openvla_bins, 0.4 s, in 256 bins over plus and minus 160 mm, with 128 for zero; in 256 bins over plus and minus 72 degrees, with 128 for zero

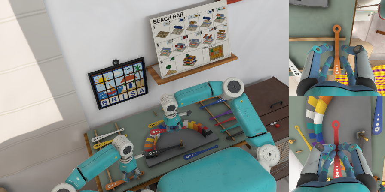R 151 167 1269, 19 64 74, -62 67 -42, 11, tips 0 -13 122, 12 0 121, 0 11 121, -12 0 121. L -66 371 1150, 11 78 62, 91 17 -38, 32, tips 0 23 123, 23 0 123, 0 -23 123, -23 0 123. Base. Camera 1061, -11 -76 -64

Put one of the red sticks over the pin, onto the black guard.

111 153 100 118 133 128 0 128 128 128 128 128 128 128 128 128 128 128 128 128 128 128 128 128 128 66 128 128 128 128 128 128 128 128 128 128 128 128 128 128 128
